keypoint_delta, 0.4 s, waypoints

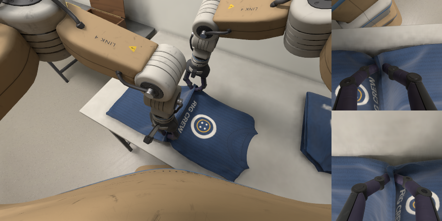R 116 483 392, -1 100 3, 87 2 -50, 2, tips 0 0 144, 0 19 145. L -7 484 179, 0 100 0, -87 0 50, 3, tips 0 -2 143, 0 -21 145. Base. Head 0 60. Camera 556, 0 87 49, 100 0 0

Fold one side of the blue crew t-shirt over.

R503456494500500509492501513t500526481i500461477 L500456500504500497496500501t500476483i500540478 B500500500
